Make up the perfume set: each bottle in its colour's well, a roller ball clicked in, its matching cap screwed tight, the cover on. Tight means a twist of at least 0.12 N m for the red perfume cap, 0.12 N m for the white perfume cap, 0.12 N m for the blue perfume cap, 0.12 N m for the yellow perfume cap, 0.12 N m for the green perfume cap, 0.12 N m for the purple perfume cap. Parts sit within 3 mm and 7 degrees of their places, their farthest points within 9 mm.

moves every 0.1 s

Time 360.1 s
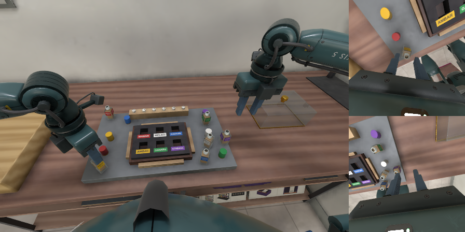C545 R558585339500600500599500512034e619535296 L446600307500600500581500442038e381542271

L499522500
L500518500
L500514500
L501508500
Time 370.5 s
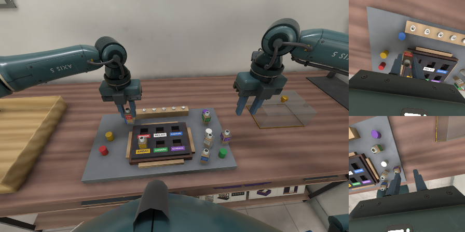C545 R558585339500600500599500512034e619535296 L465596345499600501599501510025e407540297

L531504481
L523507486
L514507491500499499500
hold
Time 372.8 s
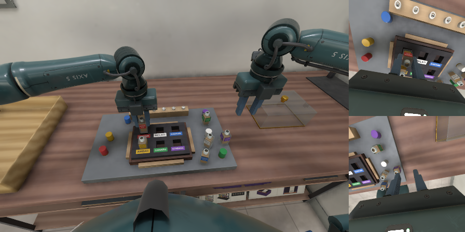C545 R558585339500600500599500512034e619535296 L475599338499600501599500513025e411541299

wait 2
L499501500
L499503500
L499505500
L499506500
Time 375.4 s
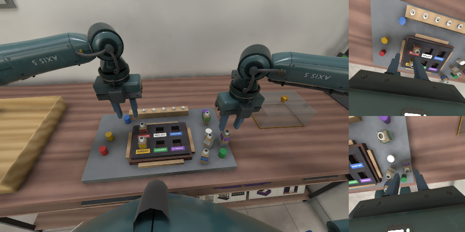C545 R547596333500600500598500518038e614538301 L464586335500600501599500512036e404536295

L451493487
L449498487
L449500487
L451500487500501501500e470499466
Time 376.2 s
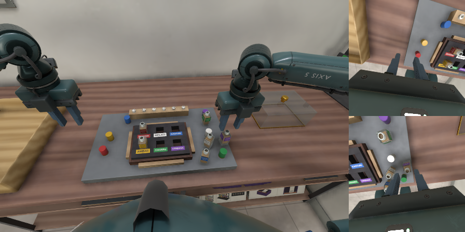C545 R547596333500600500598500518038e615538301 L427584325499600501599501511036e380537269

L478500495
L487501497
hold
L500500500
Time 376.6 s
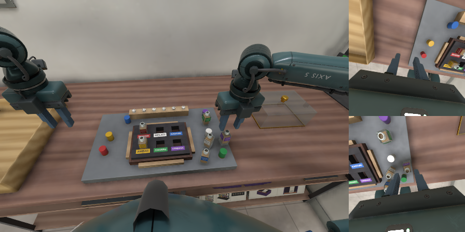C545 R547596333500600500598500518038e615538301 L423585323499600501599501511036e378537264

hold
hold
hold
R501509500
R501519500
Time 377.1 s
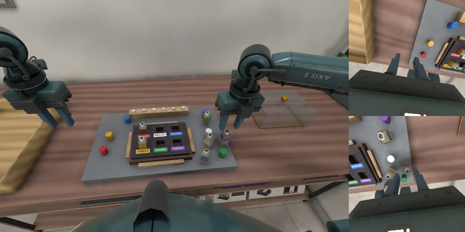C545 R547597333500600500598500518038e615539301 L423584323499600501599501511036e378537264

R501524500
R500522500
R500518500
R500514500
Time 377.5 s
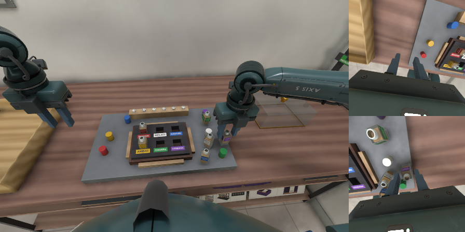C545 R547606333501600500598500518038e614543301 L423584324499600501599501511036e378537264

R500507500
R500503500500499501500
R500500500e500495500
R500500500500500500500e500497500
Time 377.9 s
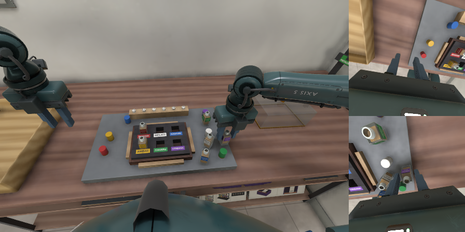C545 R547608333500600500598500519038e615543301 L423584324499600501599501511036e378537264

Re499499501
hold
hold
hold
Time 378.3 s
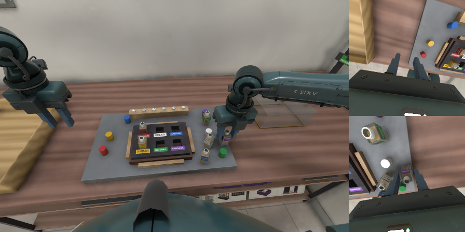C545 R547608333500600500598500518038e614543301 L423584323499600501599501511036e378537264

hold
R500500500500500500462
hold
hold
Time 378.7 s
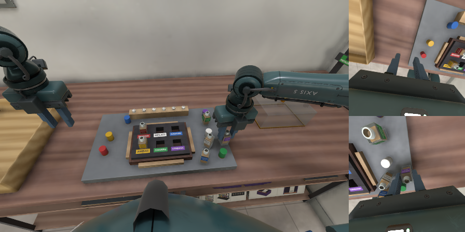C545 R547608333500600500598500519026e614543301 L423584324499600501599501511036e378537264

hold
hold
hold
R500493500
R499481500
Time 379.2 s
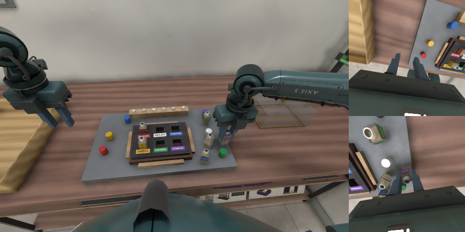C545 R547606333500600500598500518024e614542301 L423584324499600501599501511036e378537264

R496468500500501500500
R490460499
R478461497500502500500
R464468495
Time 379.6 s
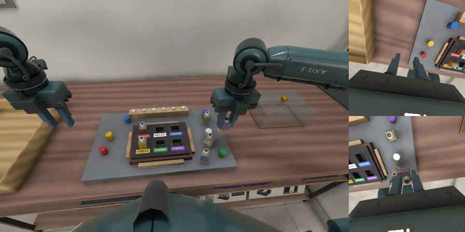C545 R541591332500600500599500516024e612537303 L423584324499600501599501511036e378537264

R454480493500502500500e464485526
R448491493500502500500
R447500493500502500500
R448505493
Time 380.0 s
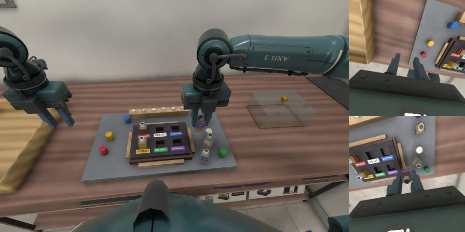C545 R520588329500600500599500514024e596533314 L423584324499600501599501511036e378537264

R455511493500501500500
R465518495500502501500
R478523497
R489524498
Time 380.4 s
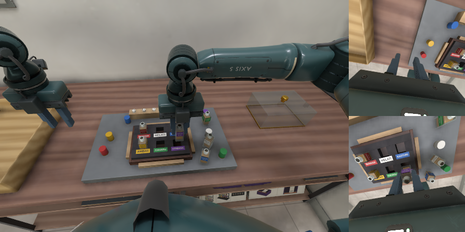C545 R507595327500600500599500512024e582536320 L423584324499600501599501511036e378537264

R496518499
R499509500
hold
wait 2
R500500500
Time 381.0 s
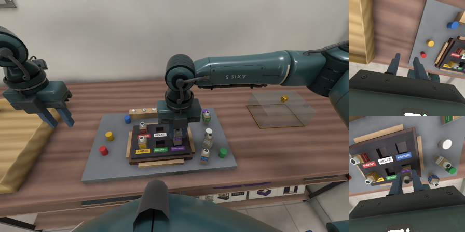C545 R506599327500600500599500512024e581538320 L423584324499600501599501511036e378537264

R500502501500500499500
R499504502
R499505501
R500505500
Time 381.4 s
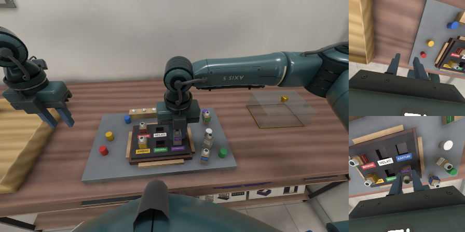C545 R506600327501600500599499512024e580539320 L423585323499600501599501511036e378537264

R500506499
R501507500
R500500500
hold
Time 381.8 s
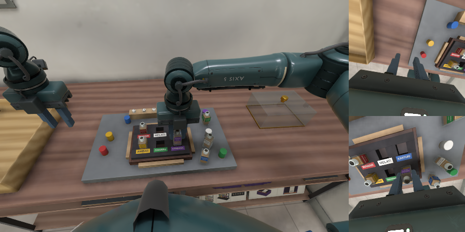C545 R506600328500600500599500512024e580539320 L423585324499600501599501511036e378537264

R500500500
hold
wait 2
R500497500
R500495500
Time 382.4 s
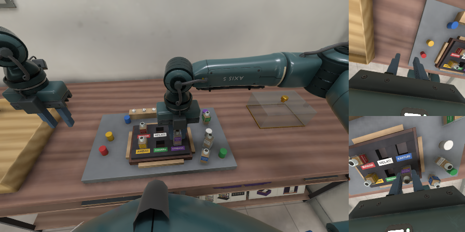C545 R506600327501600500599499512024e580539320 L423584323499600501599501511036e378537264

R500496500
hold
hold
R500500500
R500502500
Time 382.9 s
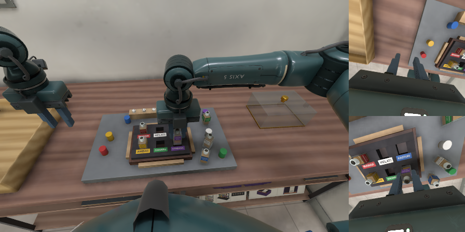C545 R506599327501600500599499512024e580539320 L423584324499600501599501511036e378537264

R500504500501500500500
R500505500
R500505499
R501507499
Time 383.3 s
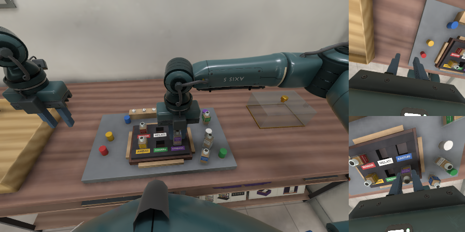C545 R506600327500600502599500512024e580539320 L423584324499600501599501511036e378537264

R500500500
hold
hold
hold
hold
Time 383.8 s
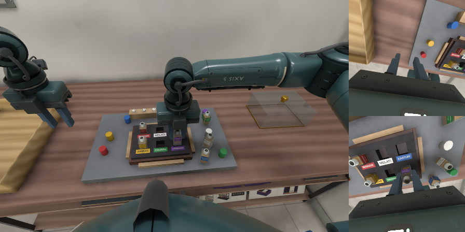C545 R506600327501600501599499512024e580539320 L423584324499600501599501511036e378537264

hold
R501498499
R501496499
R500496500
hold
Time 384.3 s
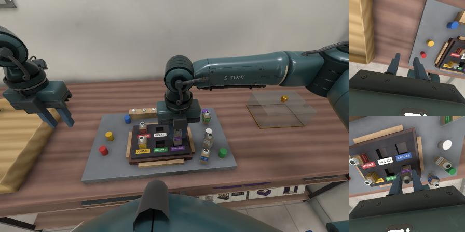C545 R506599327501600501599499512024e580539320 L423584324499600501599501511036e378537264

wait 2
R500500500
R500502499499500500500
R500504499
R500505500
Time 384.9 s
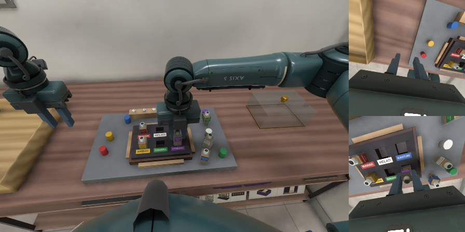C545 R506600327501600500599499512024e580539320 L423584324499600501599501511036e378537264

R500505500
R500507500
R500500500
hold
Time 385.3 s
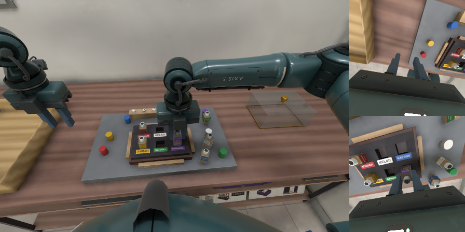C545 R506600327501600500599499512024e580540320 L423585324499600501599501511036e378537264

hold
hold
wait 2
R500497500
R500495500
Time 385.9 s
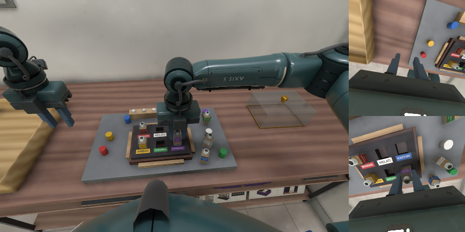C545 R506600327501600500599499512024e580539320 L423584323499600501599501511036e378537264

hold
hold
hold
hold
R500502501
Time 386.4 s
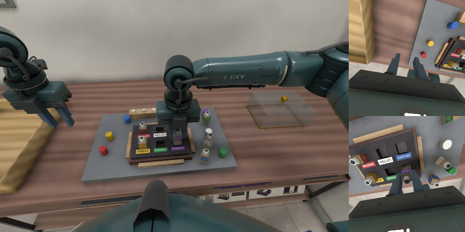C545 R506599327501600500599499512024e580539320 L423584323499600501599501511036e378537264

R500504502
R500505501
R500505500
R500507499
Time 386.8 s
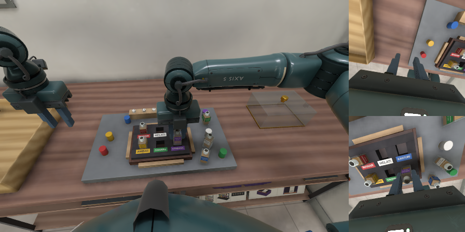C545 R506600328500600501599500512024e580540320 L423584323499600501599501511036e378537264

R500500500
hold
hold
hold
hold
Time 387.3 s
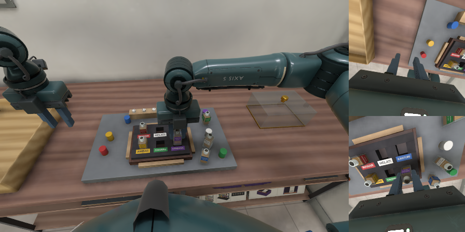C545 R506600328501600500599499512024e580540320 L423584324499600501599501511036e378537264

hold
R500498500
R500496500
R500496500
hold
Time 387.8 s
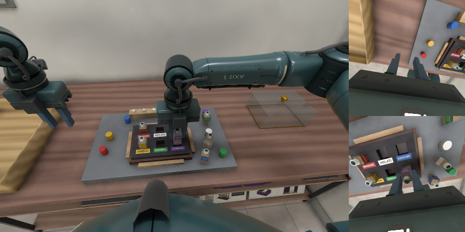C545 R506599327501600500599499512024e580539320 L423584324499600501599501511036e378537264

R500499500
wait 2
R500501499
R500503499501499500500
R500505499
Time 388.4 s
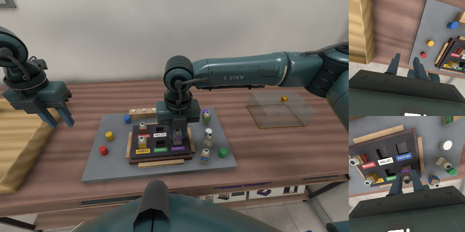C545 R506600327501600501599499513024e580539320 L423584323499600501599501511036e378537264

R500506499
R500506500
R500506500
R500506500
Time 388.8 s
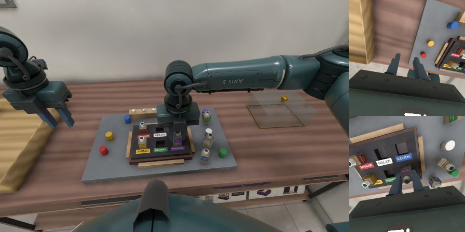C545 R506602327501600501599499513024e580540320 L423584323499600501599501511036e378537264

R500506500
R500506500
R500506500
R500506500
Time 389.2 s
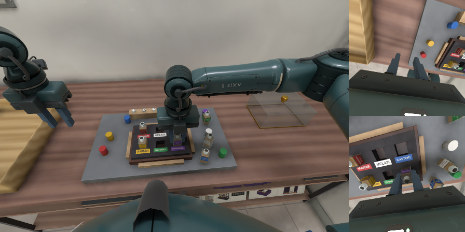C545 R506605327501600501599499513024e580542320 L423584323499600501599501511036e378537264

R500505500
R500503500
hold
hold
R500501500500500500513
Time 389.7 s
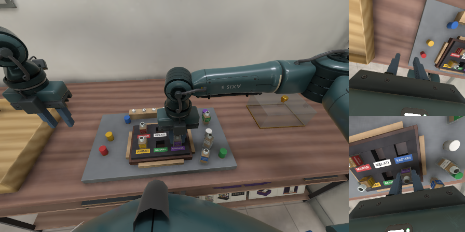C545 R506606327501600501599499513026e580542320 L423585324499600501599501511036e378537264

hold
hold
hold
R500494500
R500483500
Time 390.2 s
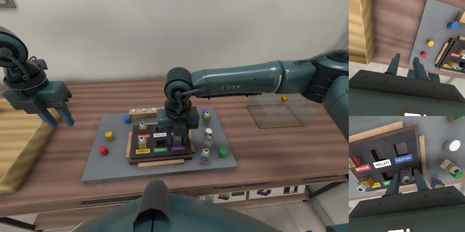C545 R506606327501600501599499513037e580542320 L423584324499600501599501511036e378537264

R504471498500503500500
R512465493500509500500
R523470486500515500500
R535483480500518500500
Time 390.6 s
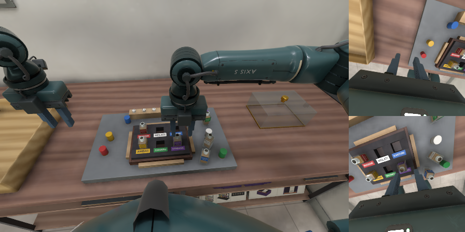C545 R511593324500600501600500501037e585536318 L423585323499600501599501511036e378537264

R540497477499518500500
R537505478499516500500
R528511483499513499500
R517517490500509499500
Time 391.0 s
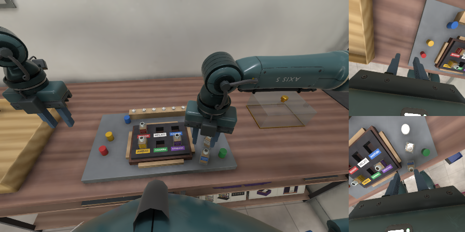C545 R525594316500600501598500479037e600537312 L423584323499600501599501511036e378537264

R508517496500505500500
R502510498
hold
hold
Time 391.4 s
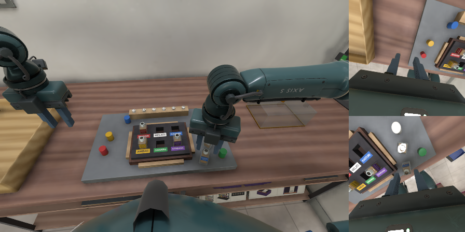C545 R527598315500600501597500474037e602539311 L423584323499600501599501511036e378537264

hold
R500508501e498501501
R499515501e499503501
R499518500
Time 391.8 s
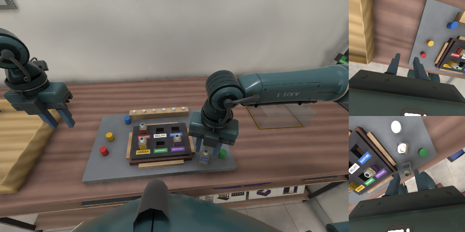C545 R527602315501600501597500474037e602541311 L423585324499600501599501511036e378538264

R500517500
R500514500
R500511500
R500506500
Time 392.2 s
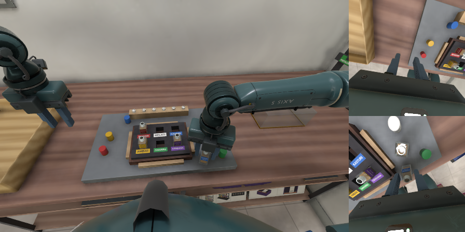C545 R527607315501600501597500474037e601543311 L423584324499600501599501511036e378537264

hold
hold
hold
R500500500500500500462
hold
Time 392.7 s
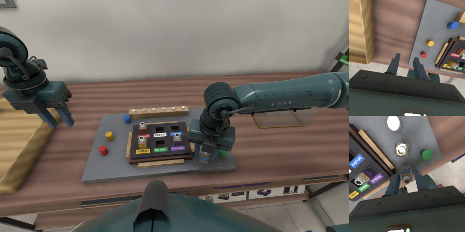C545 R527608315501600501597500474035e601543311 L423584324499600501599501511036e378537264

hold
hold
hold
hold
R500494500500499500500
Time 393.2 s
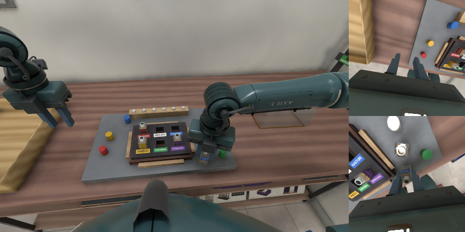C545 R527608315501600501597500474024e601543311 L423584324499600501599501511036e378537264

R500484500
R498472502500496500500
R496464504499493500500
R490465513500491499500
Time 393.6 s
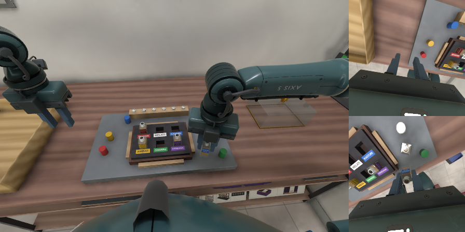C545 R526596316500600500598500481024e601538311 L423584324499600501599501511036e378537264

R481473524500490499500
R473485532500489500500
R469494537500489500500
R469499538500489500500
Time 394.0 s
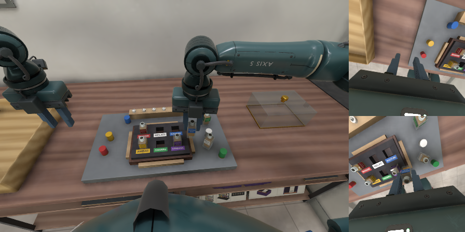C545 R517590328501600500600499495024e590535317 L423584323499600501599501511036e378537264

R470501536501490500500e467499512
R475506531501491501500e472502509
R481513524501492501500e476505507
R488519516500494500500
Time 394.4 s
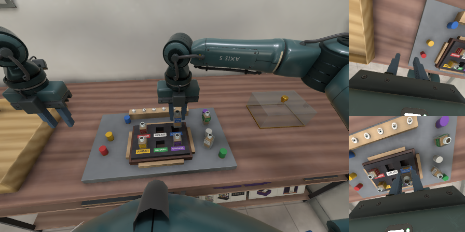C545 R505593341501600500600499509024e578536321 L423585324499600501599501511036e378537264

R493520509501496500500
R497516503
hold
R500502500
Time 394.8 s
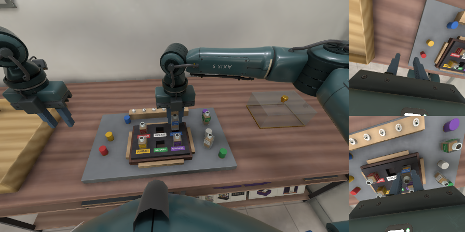C545 R504599342501600501599499512024e575539321 L423585323499600501599501511036e378537264

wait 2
R501501499
R501502499
R501504499
R500505500
